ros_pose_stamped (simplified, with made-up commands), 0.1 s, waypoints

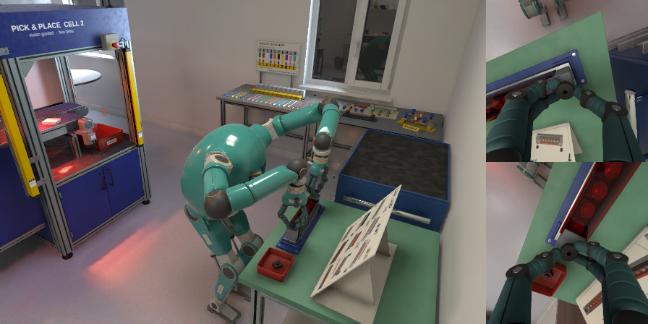R 437 -253 104, 1 1 -100, 84 54 1, 17, tips 0 -17 144, 12 18 146, -12 18 146. L 436 13 102, 0 0 -100, 38 92 0, 18, tips 0 17 145, 12 -18 146, -12 -17 146. Base. Camera 773 -1204 874, -45 77 -46, 86 51 1
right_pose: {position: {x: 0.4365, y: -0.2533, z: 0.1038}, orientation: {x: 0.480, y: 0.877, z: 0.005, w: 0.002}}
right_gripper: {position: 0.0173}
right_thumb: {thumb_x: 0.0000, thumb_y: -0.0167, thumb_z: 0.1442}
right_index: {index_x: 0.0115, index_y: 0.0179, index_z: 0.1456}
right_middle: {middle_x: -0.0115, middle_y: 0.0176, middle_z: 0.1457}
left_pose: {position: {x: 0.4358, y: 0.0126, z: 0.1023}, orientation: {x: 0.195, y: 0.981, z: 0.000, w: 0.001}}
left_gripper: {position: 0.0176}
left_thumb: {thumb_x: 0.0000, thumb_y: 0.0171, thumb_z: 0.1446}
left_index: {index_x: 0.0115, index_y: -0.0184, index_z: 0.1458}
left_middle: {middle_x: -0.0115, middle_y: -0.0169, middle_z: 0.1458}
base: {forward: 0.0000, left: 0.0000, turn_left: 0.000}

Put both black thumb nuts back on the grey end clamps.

right_pose: {position: {x: 0.4366, y: -0.2519, z: 0.1017}, orientation: {x: 0.736, y: 0.677, z: 0.006, w: 0.003}}
right_gripper: {position: 0.0024}
right_thumb: {thumb_x: 0.0000, thumb_y: 0.0022, thumb_z: 0.1354}
right_index: {index_x: 0.0115, index_y: 0.0025, index_z: 0.1399}
right_middle: {middle_x: -0.0115, middle_y: 0.0021, middle_z: 0.1400}
left_pose: {position: {x: 0.4369, y: 0.0116, z: 0.1013}, orientation: {x: 0.495, y: 0.869, z: 0.001, w: 0.003}}
left_gripper: {position: 0.0032}
left_thumb: {thumb_x: 0.0000, thumb_y: -0.0019, thumb_z: 0.1364}
left_index: {index_x: 0.0115, index_y: -0.0035, index_z: 0.1401}
left_middle: {middle_x: -0.0115, middle_y: -0.0019, middle_z: 0.1399}
base: {forward: 0.0001, left: 0.0000, turn_left: 0.001}
